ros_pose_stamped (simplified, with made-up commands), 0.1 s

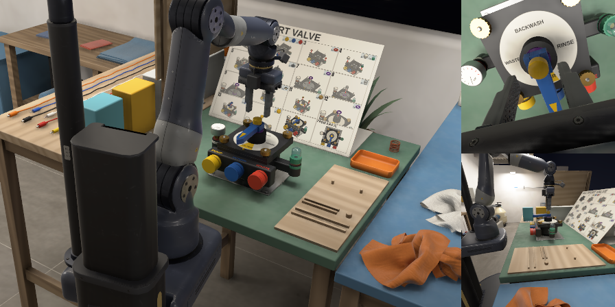R 480 -84 199, 0 0 -100, -25 -97 0, 47. Base. Camera -966 -470 870, 84 27 -48, 32 -95 4
pose: {position: {x: 0.4803, y: -0.0841, z: 0.1987}, orientation: {x: -0.992, y: 0.125, z: 0.000, w: 0.000}}
gripper: {position: 0.0472}
base: {forward: 0.0000, left: 0.0000, turn_left: 0.000}

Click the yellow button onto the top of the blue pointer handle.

pose: {position: {x: 0.4798, y: -0.0848, z: 0.2423}, orientation: {x: -0.992, y: 0.125, z: 0.001, w: 0.000}}
base: {forward: -0.0001, left: 0.0001, turn_left: 0.000}
